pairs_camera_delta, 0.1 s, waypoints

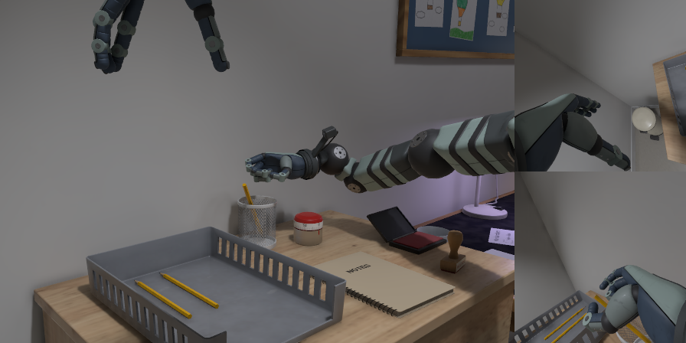R 8 7 1006, -40 39 -83, -91 -24 33, 16, tips 14 19 91, 14 60 92, 5 36 62, -8 33 55. L -83 -100 462, 0 98 20, 100 1 -7, 81, tips 13 10 103, 18 -89 104, 3 -89 105, -11 -90 102. Camera 372, 0 -98 -20

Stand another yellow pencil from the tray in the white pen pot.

R: position x=+2 y=-1 z=-10 rotation rx=+1.9 ry=-1.5 rz=+0.0 grip=+1 thumb thumb_x=+0 thumb_y=+0 thumb_z=+0 index index_x=+0 index_y=-1 index_z=+0 middle middle_x=+0 middle_y=+0 middle_z=+0 ring ring_x=+0 ring_y=+0 ring_z=+0 | L: position x=+0 y=+0 z=+0 rotation rx=+0.1 ry=+0.0 rz=+0.0
